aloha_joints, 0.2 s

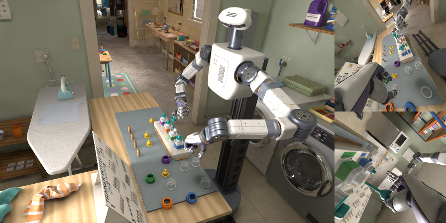R joints 15 41 -61 124 49 -3 -106, 406 40 208, 87 50 0, -50 87 0, 3, tips 15 34 124, 16 60 125, 7 44 64, -10 42 57, -22 41 52. L joints 29 79 -30 100 113 -73 -63, 450 385 228, -1 0 -100, -28 96 0, 16, tips 15 -25 124, 15 -68 125, 7 -43 74, -10 -41 66, -21 -39 60. Torso joints 830. Base. Camera 849 1027 866, -32 -80 -50, -94 35 4
[0.506, 1.373, -0.529, 1.745, 1.965, -1.267, -1.096, 0.16, 0.015, -0.025, 0.124, 0.015, -0.068, 0.125, 0.007, -0.043, 0.074, -0.010, -0.041, 0.066, -0.021, -0.039, 0.060, 0.269, 0.722, -1.066, 2.161, 0.859, -0.051, -1.857, 0.03, 0.015, 0.034, 0.124, 0.016, 0.060, 0.125, 0.007, 0.044, 0.064, -0.010, 0.042, 0.057, -0.022, 0.041, 0.052, 0.830, 0.000, 0.000, 0.000]

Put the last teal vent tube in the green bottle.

[0.507, 1.373, -0.529, 1.745, 1.964, -1.268, -1.095, 0.16, 0.015, -0.025, 0.124, 0.015, -0.068, 0.125, 0.007, -0.044, 0.074, -0.010, -0.041, 0.065, -0.021, -0.039, 0.060, 0.254, 0.717, -1.045, 2.166, 0.862, -0.090, -1.843, 0.00, 0.016, 0.040, 0.123, 0.017, 0.055, 0.124, 0.007, 0.044, 0.065, -0.010, 0.042, 0.057, -0.021, 0.041, 0.052, 0.830, 0.000, 0.000, 0.000]
